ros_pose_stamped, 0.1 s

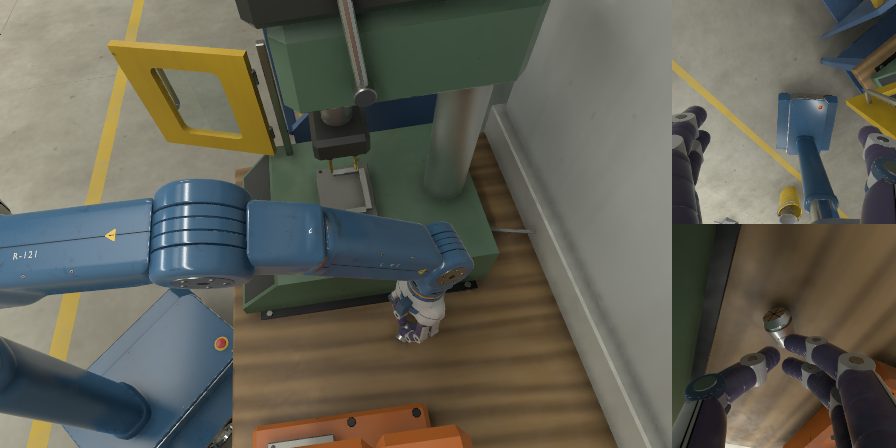R 463 -633 66, -17 4 -98, -30 -95 1, 2, tips 0 -12 145, 12 8 147, -12 5 147. L 546 226 460, 0 0 -100, 0 -100 0, 126, tips 0 75 145, 12 -74 147, -12 -74 147. Camera 237 -724 817, 36 38 -85, 61 -78 -8
right_pose: {position: {x: 0.4628, y: -0.6328, z: 0.0663}, orientation: {x: -0.985, y: 0.151, z: 0.087, w: 0.010}}
right_gripper: {position: 0.0017}
right_thumb: {thumb_x: 0.0000, thumb_y: -0.0120, thumb_z: 0.1453}
right_index: {index_x: 0.0115, index_y: 0.0083, index_z: 0.1466}
right_middle: {middle_x: -0.0115, middle_y: 0.0052, middle_z: 0.1467}
left_pose: {position: {x: 0.5462, y: 0.2256, z: 0.4602}, orientation: {x: 1.000, y: 0.000, z: -0.002, w: 0.000}}
left_gripper: {position: 0.1261}
left_thumb: {thumb_x: 0.0000, thumb_y: 0.0751, thumb_z: 0.1454}
left_index: {index_x: 0.0115, index_y: -0.0741, index_z: 0.1465}
left_middle: {middle_x: -0.0115, middle_y: -0.0741, middle_z: 0.1465}

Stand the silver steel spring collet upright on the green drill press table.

right_pose: {position: {x: 0.4630, y: -0.6330, z: 0.0655}, orientation: {x: -0.985, y: 0.148, z: 0.087, w: 0.010}}
right_thumb: {thumb_x: 0.0000, thumb_y: -0.0151, thumb_z: 0.1453}
right_index: {index_x: 0.0115, index_y: 0.0127, index_z: 0.1466}
right_middle: {middle_x: -0.0115, middle_y: 0.0126, middle_z: 0.1465}
left_pose: {position: {x: 0.5465, y: 0.2255, z: 0.4604}, orientation: {x: 1.000, y: 0.000, z: -0.001, w: 0.000}}
